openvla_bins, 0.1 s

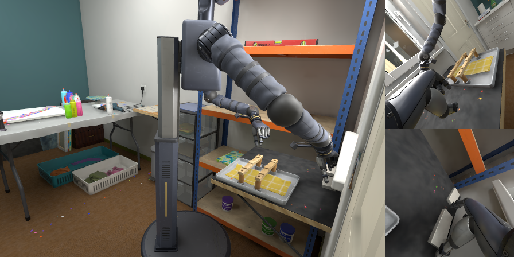R 583 200 920, 26 96 11, 55 -24 80, 96, tips 13 -16 121, 22 107 123, 4 113 124, -10 40 66, -22 39 59. L 350 80 1118, 0 99 -15, -10 15 98, 21, tips 15 -22 124, 15 -72 125, 7 -43 74, -10 -40 66, -21 -39 60. Base. Camera 482, 4 -96 -29

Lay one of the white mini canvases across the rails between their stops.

130 134 129 128 130 128 255 128 128 128 128 128 128 128 128 128 128 128 128 128 128 128 128 128 128 128 128 128 55 128 128 128 128 128 128 128 128 128 128 128 128 128 128 128 128 128 128
